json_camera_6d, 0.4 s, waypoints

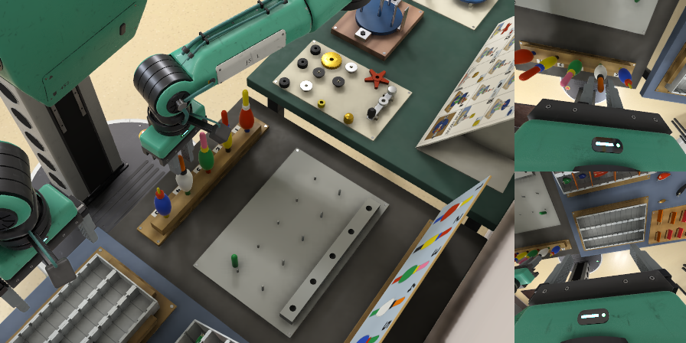R -262 124 791, 1 52 85, -61 68 -41, 110. L -134 -18 1076, 1 52 85, -60 68 -41, 23. Base. Camera 1797, -2 -53 -85
{"right": {"position": [-0.262, 0.124, 0.791], "rotation": [0.792, 0.514, -0.330, -0.611, 0.679, -0.408], "gripper": 0.110}, "left": {"position": [-0.134, -0.018, 1.076], "rotation": [0.796, 0.510, -0.326, -0.605, 0.683, -0.410], "gripper": 0.023}, "base": [0.000, 0.000, 0.000]}

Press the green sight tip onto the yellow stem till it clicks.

{"right": {"position": [-0.262, 0.124, 0.791], "rotation": [0.792, 0.514, -0.330, -0.611, 0.678, -0.409], "gripper": 0.110}, "left": {"position": [-0.131, -0.039, 1.034], "rotation": [0.796, 0.510, -0.326, -0.605, 0.683, -0.409], "gripper": 0.023}, "base": [0.000, 0.000, 0.000]}
